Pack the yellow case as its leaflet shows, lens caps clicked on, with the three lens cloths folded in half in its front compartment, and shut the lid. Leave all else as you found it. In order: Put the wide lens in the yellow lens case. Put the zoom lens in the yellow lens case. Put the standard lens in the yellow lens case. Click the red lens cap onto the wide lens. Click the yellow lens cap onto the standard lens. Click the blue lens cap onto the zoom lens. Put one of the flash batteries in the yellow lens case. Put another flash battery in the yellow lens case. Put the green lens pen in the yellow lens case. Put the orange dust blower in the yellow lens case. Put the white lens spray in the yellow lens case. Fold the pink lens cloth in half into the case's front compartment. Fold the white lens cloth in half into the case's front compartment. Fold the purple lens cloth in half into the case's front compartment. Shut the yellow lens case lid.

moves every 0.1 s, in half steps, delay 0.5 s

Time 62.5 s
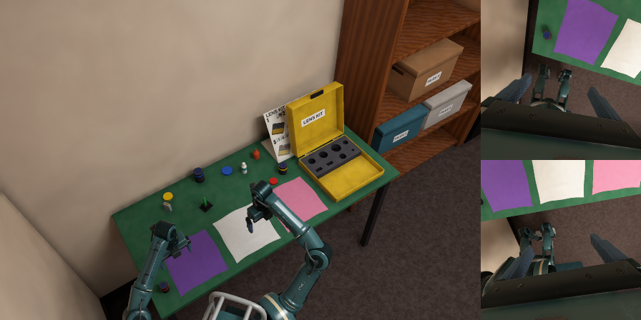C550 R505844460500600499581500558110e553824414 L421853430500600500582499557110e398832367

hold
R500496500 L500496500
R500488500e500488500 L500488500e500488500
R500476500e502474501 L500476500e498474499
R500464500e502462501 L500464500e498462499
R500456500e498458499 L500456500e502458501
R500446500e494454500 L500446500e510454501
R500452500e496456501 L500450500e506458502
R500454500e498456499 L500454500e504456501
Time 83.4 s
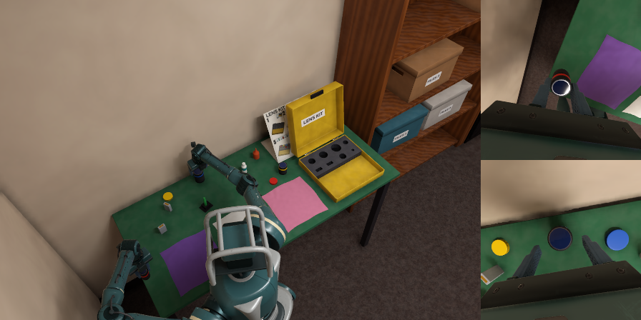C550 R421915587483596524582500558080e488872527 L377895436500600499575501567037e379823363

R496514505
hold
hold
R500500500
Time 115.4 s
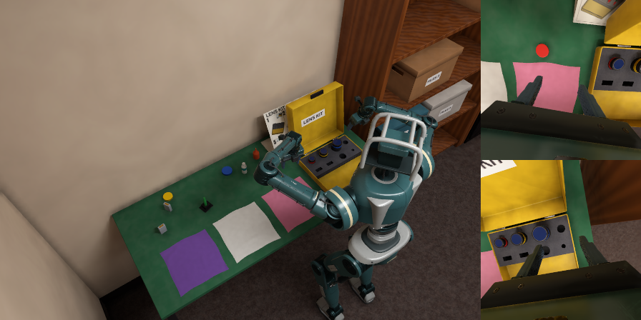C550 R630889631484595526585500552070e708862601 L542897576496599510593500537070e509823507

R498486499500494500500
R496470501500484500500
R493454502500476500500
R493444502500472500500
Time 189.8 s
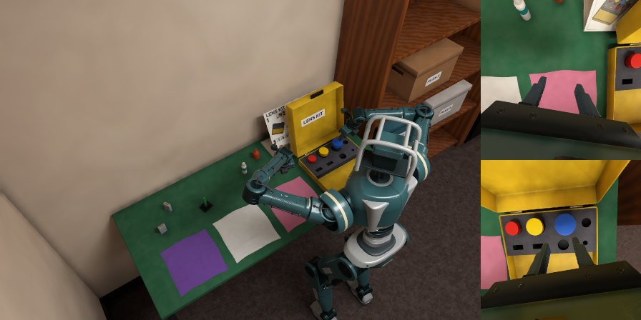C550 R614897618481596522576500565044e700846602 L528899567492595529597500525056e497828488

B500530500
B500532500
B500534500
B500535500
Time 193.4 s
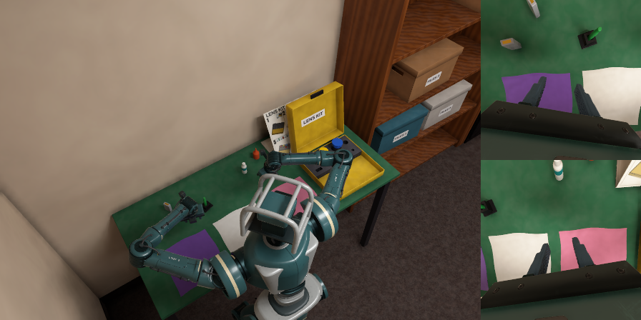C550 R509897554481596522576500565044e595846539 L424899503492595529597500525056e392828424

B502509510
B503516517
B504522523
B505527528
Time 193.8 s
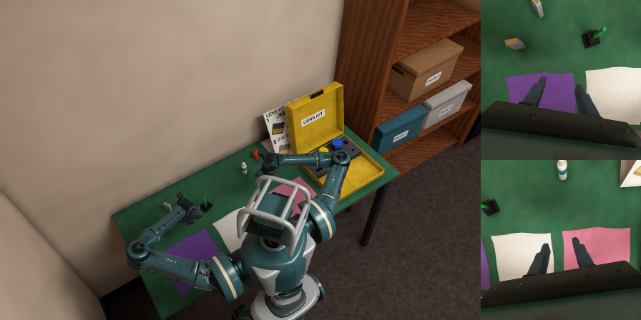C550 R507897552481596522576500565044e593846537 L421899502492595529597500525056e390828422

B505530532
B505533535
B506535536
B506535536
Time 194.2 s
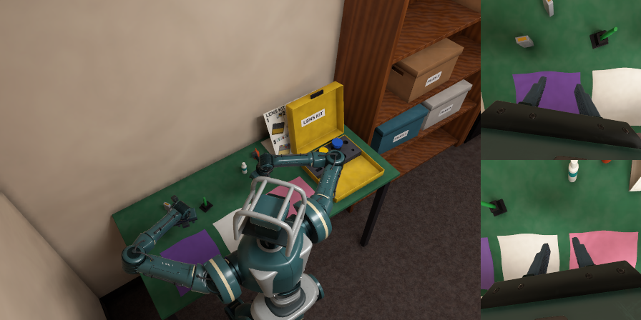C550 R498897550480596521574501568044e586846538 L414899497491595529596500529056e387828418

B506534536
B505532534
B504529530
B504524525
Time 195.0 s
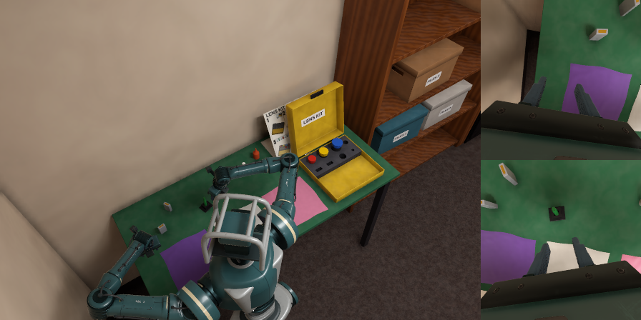C550 R447897531476596517558500581044e537846537 L376900461485595527588500548056e366828378

hold
hold
hold
hold
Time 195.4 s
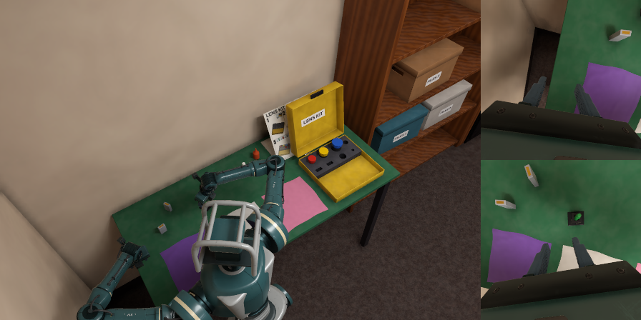C550 R434897524475596516554500584044e521846534 L367900450484595526585500552056e361828365

hold
hold
L502500507
L503502518500498500500
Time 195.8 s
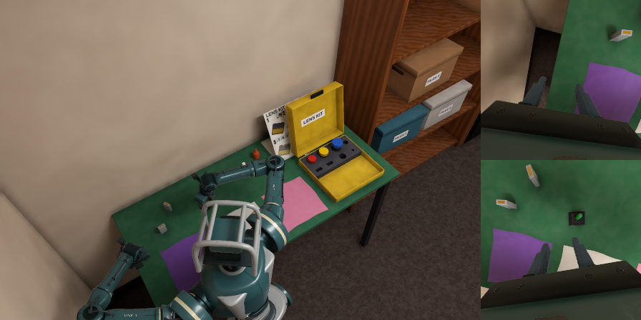C550 R434897523475596515554500584044e521846534 L367899450484595526585500552056e361828364

L508504539498496499500
L512506559497496497500
L514508572497494497500
L515508581497494497500
L518508584497494497500e517500594
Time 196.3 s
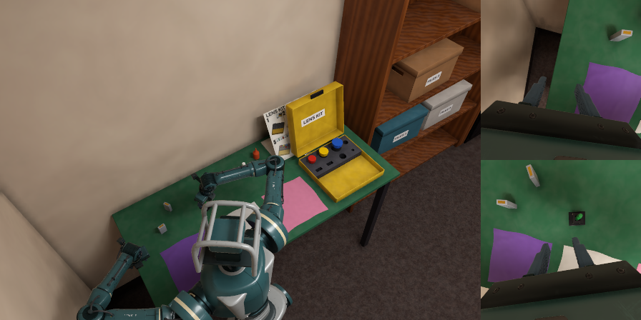C550 R434897523475596515554500584044e520846534 L367899451484595526585500552056e361828365

L518508584496494499500
L518508584496494499500
L516508583497492497500
L516508583497492497500
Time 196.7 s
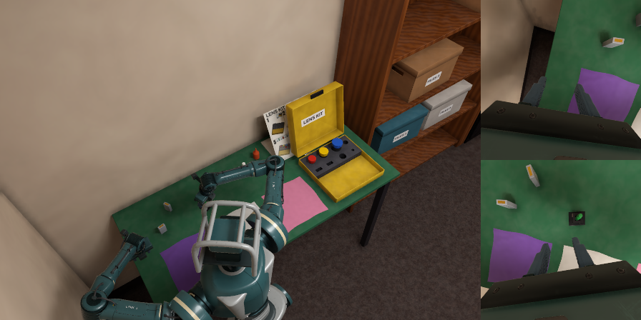C550 R434897523475596515554500584044e520846534 L369900460485596524584500555056e361828378

L517510582497494497500
L515516575499496497500e543522573
L513524563500496500500
L511536550500498500500
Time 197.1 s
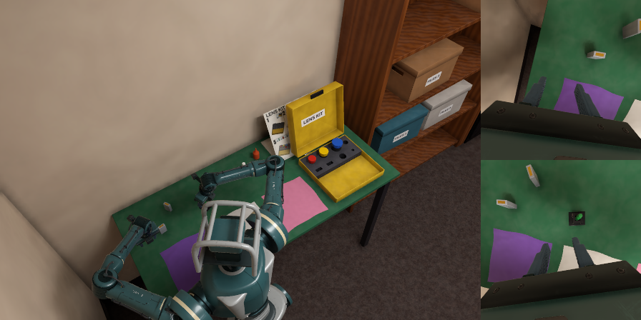C550 R434897523475596516554500584044e520846534 L374903480486597519581500559056e365829399

L508546539
L506548532
L506542525
L505528516
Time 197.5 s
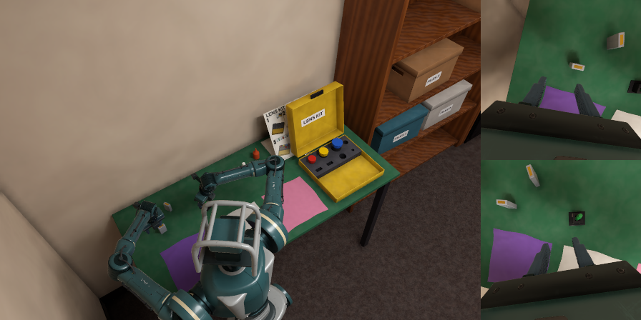C550 R434897523475596515554500584044e520846534 L378905498488598515577500563056e374834416

L501514509
L499506504
hold
hold
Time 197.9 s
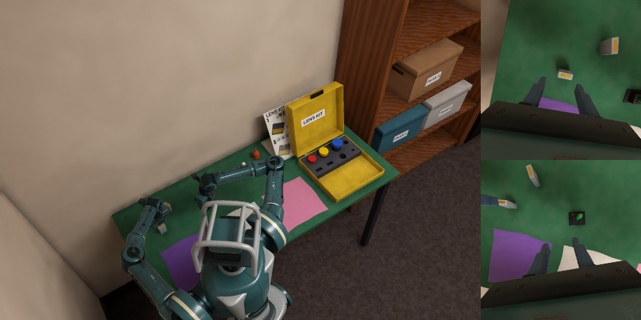C550 R434897523475596515554500584044e520846534 L380914507488598515577500564056e381842426

hold
L500502500
L499508502500500500497
L499520502500498500500
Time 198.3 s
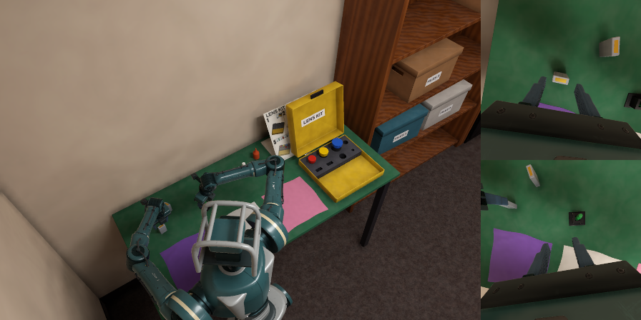C550 R434897523475596515554500584044e520846534 L381919509488598515577500564056e384846428

L499530502500498500497
L499536504500498500500
L496534505
L499524502
L500512500
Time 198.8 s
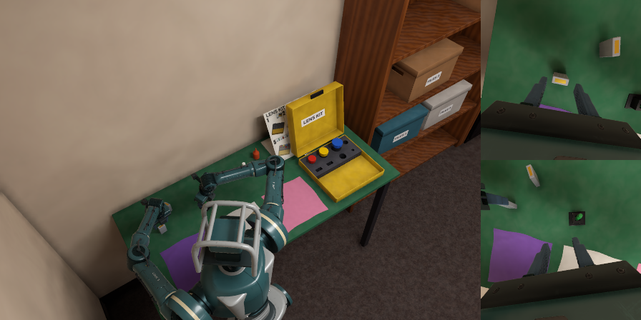C550 R434897523475596515554500584044e520847534 L381920510487598515577500564053e384846428

hold
hold
hold
L499500502500498500460
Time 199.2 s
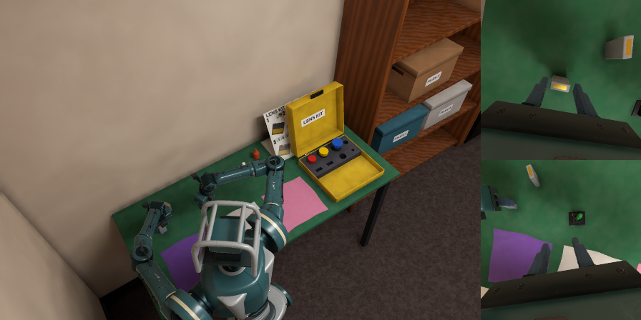C550 R434897523475596515554500584044e520847534 L380927510487598515576500565050e386851430

L500500500500498500460
L500500500500500500460
L500500500499500502460
hold
hold
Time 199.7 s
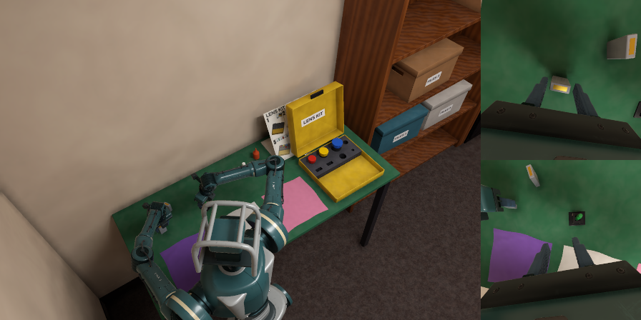C550 R434897523475596515554500584044e520847534 L380928510487598515576500565050e386852430

L500500500
Le502490501
hold
hold
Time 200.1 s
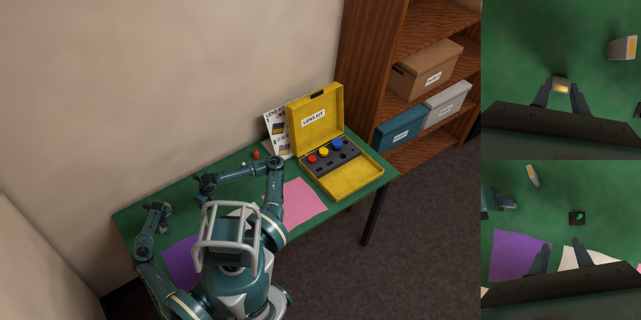C550 R434897523475596515554500584044e520847534 L380928511487598515575500566035e387852430

hold
R493500502 L500492500
R485500506500498500500 L500480500
R467500510499496497500 L501458498
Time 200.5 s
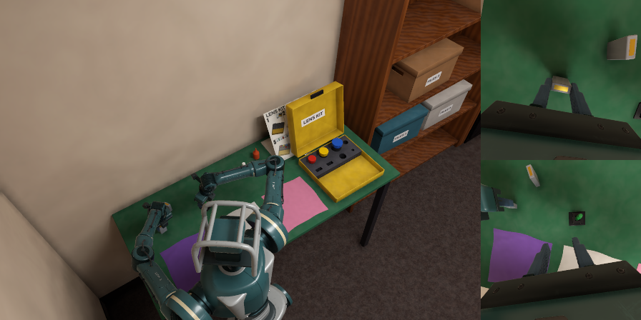C550 R434897523475596515554500584044e520847534 L380928511486598515575500566035e387851430

R451500515497494495500 L502438494
R439502520497494495500 L497430484501502498500
R434506522499496496500 L495436471
R430510525499498497500 L490452448500504500500
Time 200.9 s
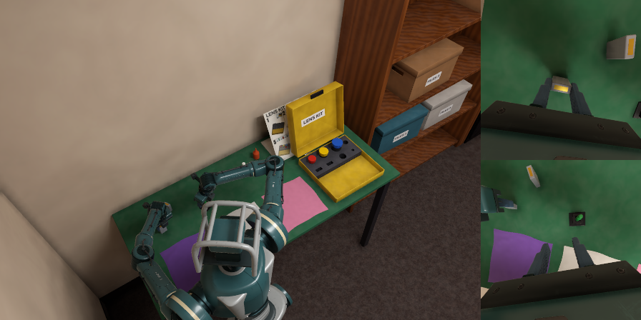C550 R433897524475596515554500584044e520847534 L381927511486598515575501566035e387851430

R430512525500498500497 L484470427498506499500e449460437
R430514525 L480480415498506499500e449462426
R430514525500500500497 L480484413499506497500e453470421
R437518525 L480486413499506497500
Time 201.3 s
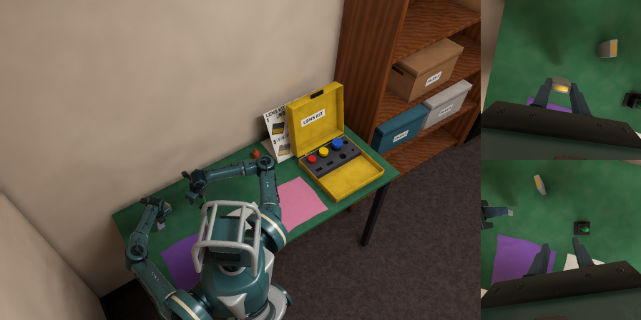C550 R422897528478597513550500587044e510847534 L380914508487598515576500565035e383843427

R442522523 L481486411498506499500
R451530520 L482486410500508500500
R459536516e463510484 L479486411500508500500
R466540514 L478486413498506499500
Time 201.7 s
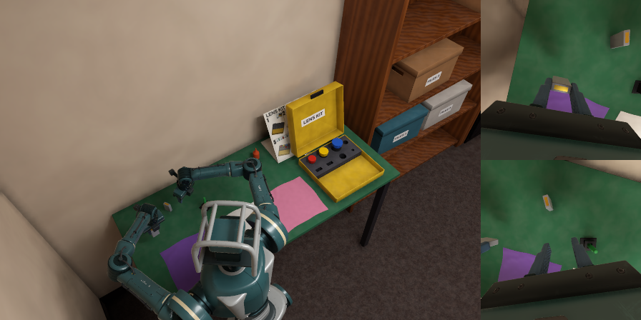C550 R407900533479597512549500587040e495848533 L377907492487598516579500562035e373834414

R466538512 L480486413498506499500e487486413
R471538511 L483488418498506499500e492488417
R474534508 L485490430499506497500e496496425
R483522507 L489494452
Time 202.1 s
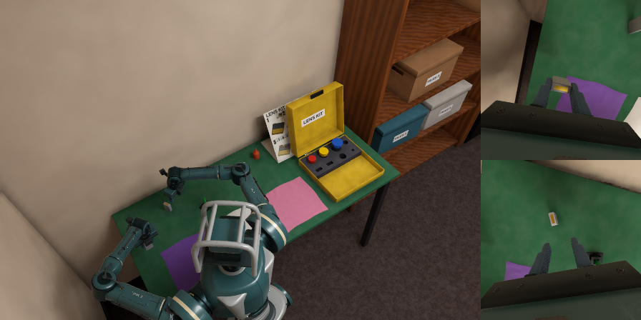C550 R395906538479597511549500587040e483851529 L372904473488598517582500557035e364830395

R490512505 L494496475498502499500
L497496489
hold
L500500500
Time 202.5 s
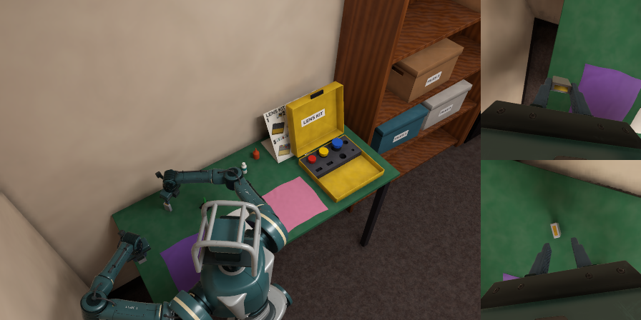C550 R388914540479597512549500587040e475854525 L368900455489598517584500554035e360828376

R500500500
hold
hold
R498502499
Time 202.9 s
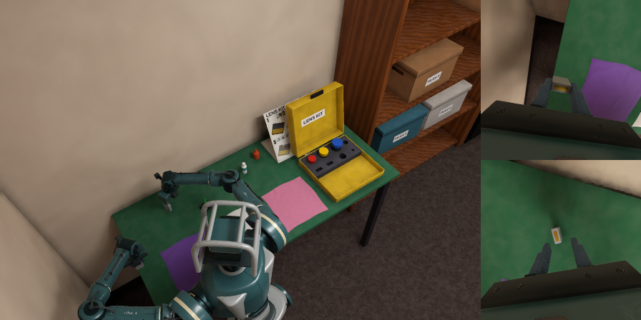C550 R386917541479597512549500587040e472855523 L366900450490598517585500552035e360828368

R496506499500500500497
R491516497502498501500
R486524497
R484530499500498500500
R485534501500498500497
R489532501
R491528503
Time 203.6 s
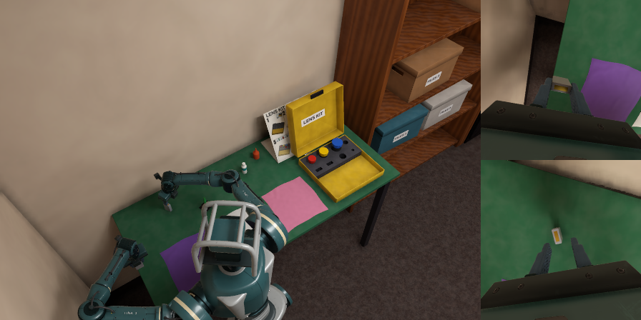C550 R386917541479597512549500587039e471856523 L366900450490598517585500552035e360828368

R495520503
R497512501
hold
hold
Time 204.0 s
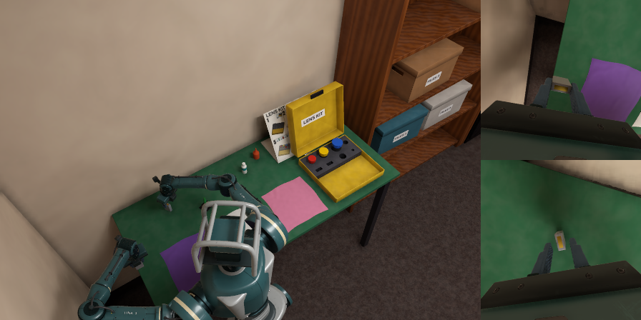C550 R382923541478597512548500588034e467859520 L366900450490598517585500552035e360828368

hold
R500500500500500500466
hold
hold
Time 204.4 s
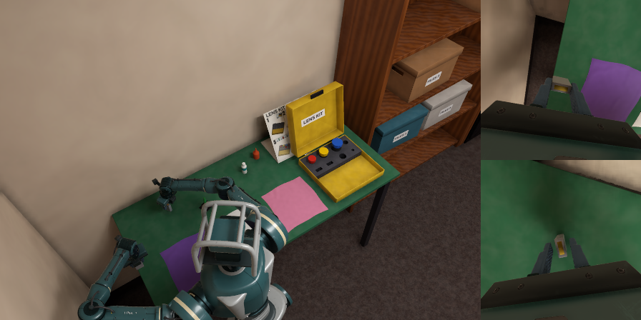C550 R381928541478597512548500588034e465861518 L366900450490598517585500552035e360828368

hold
hold
hold
hold
hold
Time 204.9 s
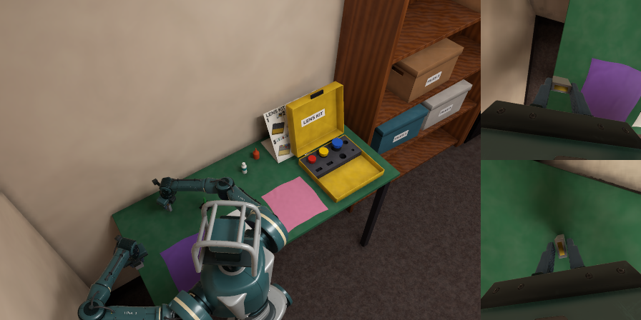C550 R381928541478597512548500588020e465862518 L366900450490598517585500552035e360828368

R500492500
R502480501 L502500501500498500500
R503454499 L504500501500496500500
R503432497 L506500502500496500500
R508422496500496500500e517458518 L508500503502494501500
R515424494500492500500e525460521 L508502503502494501500
R525436489498484499500e534466524 L507502504500494500500
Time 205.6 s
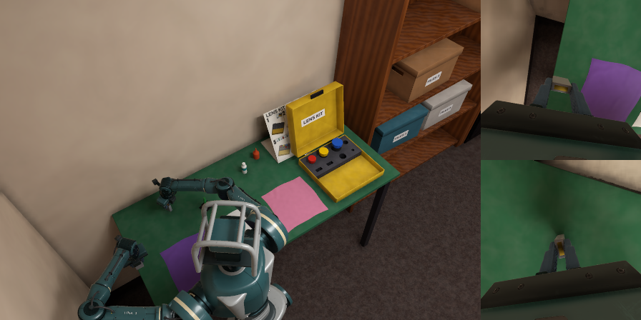C550 R381928541478597512548500588015e465861518 L366900450490598517585500552035e360828368

R535450484498474499500e544478527 L507502504500494500500
R542462480500468500500e547486528 L508502503499494502500
R545466479500466500500 L508500503500492500500
R546470477499464497500 L508502503500492500500
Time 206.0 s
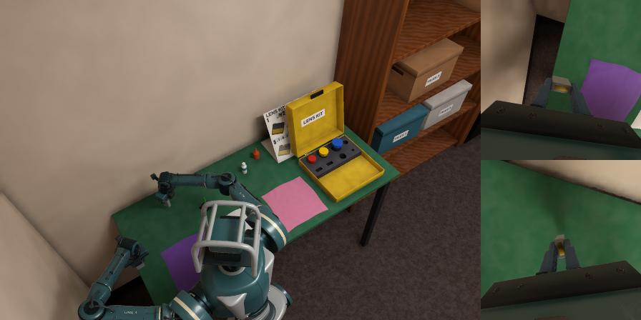C550 R382917541478597512547500588015e468855521 L367900451490598517584500555035e360828369

R546476477499464497500 L507502504500494500500
R544484475500464500500 L508502503500494500500
R546492471500466500500 L508500503500494500500
R546498469498466499500 L509500503500494500500
